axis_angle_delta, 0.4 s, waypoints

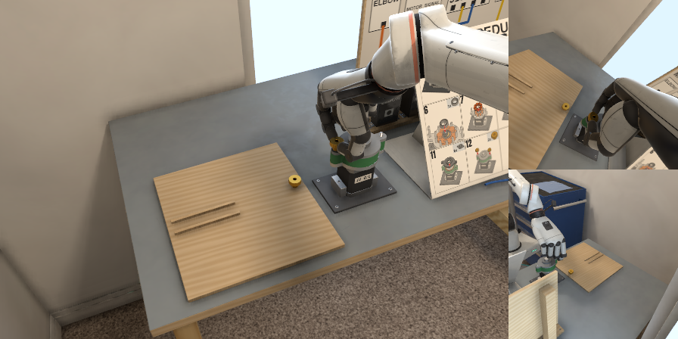R 565 -112 121, 1 0 -100, 98 -22 1, 6, tips 24 47 154, 25 86 155, 9 62 95, -14 57 84, -30 58 76. Camera 107 315 635, 65 -35 -67, -53 -85 -7

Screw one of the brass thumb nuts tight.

position: -0.1 0.1 0.1; rotation: -0.02 0.01 -1.00 22.4; gripper: 0.0; thumb: 0.1 0.4 -0.1; index: 0.1 -0.3 -0.1; middle: 0.0 0.1 -0.5; ring: -0.1 0.2 -0.4; little: 0.0 0.2 -0.4
